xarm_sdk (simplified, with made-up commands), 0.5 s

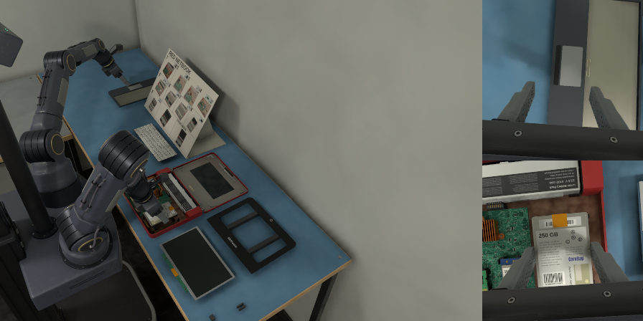R 319 -132 43, 36 0 -93, 0 -100 0, 69. L 531 690 57, 47 0 -88, 1 -100 1, 69. Base. Camera -8 -1016 1160, 44 58 -68, 83 -56 5
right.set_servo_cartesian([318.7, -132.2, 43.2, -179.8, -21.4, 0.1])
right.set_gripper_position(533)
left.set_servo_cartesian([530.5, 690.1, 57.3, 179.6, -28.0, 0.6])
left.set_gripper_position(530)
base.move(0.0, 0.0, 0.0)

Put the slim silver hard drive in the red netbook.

right.set_servo_cartesian([319.0, -134.4, 42.7, -179.8, -21.4, 0.1])
right.set_gripper_position(454)
left.set_servo_cartesian([531.5, 688.6, 58.9, 179.7, -28.1, 0.6])
